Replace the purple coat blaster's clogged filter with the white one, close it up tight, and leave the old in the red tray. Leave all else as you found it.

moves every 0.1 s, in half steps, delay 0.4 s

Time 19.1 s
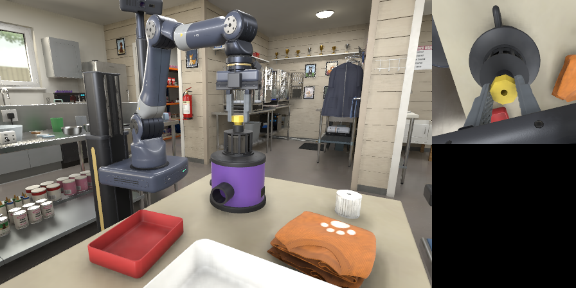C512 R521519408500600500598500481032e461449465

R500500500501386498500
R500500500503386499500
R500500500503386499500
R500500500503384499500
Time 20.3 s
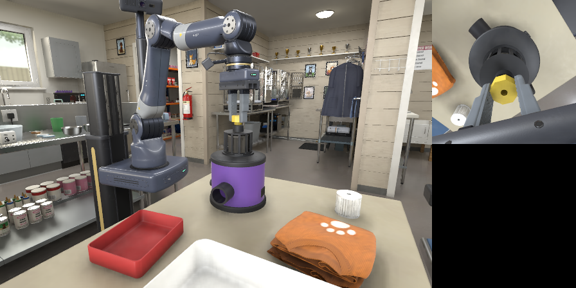C512 R521519407500600499428501569032e460449466

R498494504502388501500
R498494504502412501500
R498494504502456501500
hold
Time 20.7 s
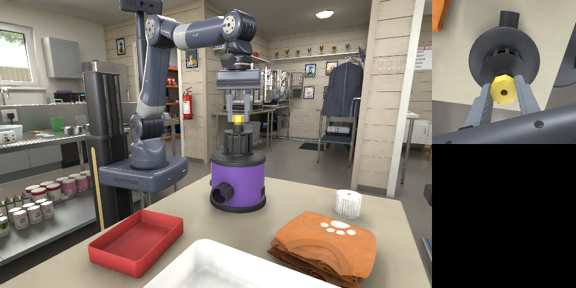C512 R521519407501600499401501490032e460449466

hold
R498494504502500501514
hold
R497496501
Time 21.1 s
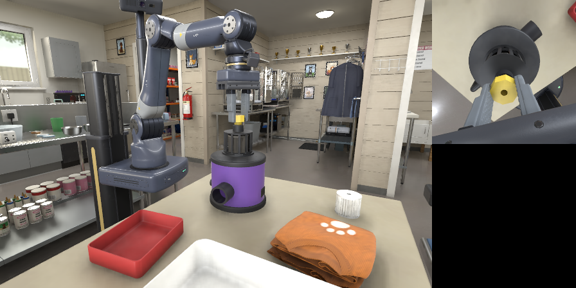C512 R521519407501600500418500442032e460449466

R498500499
R498500499500510500500
R497502501500548500500
R497504501499590502500
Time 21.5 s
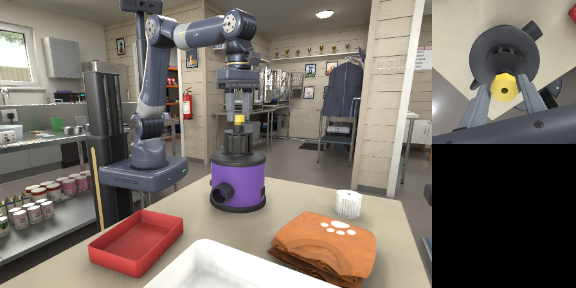C512 R521518408500600500419500442046e460449466

R500504500499612502500
R500500500500612500500
R497498501500612500500
R497498501500614500500
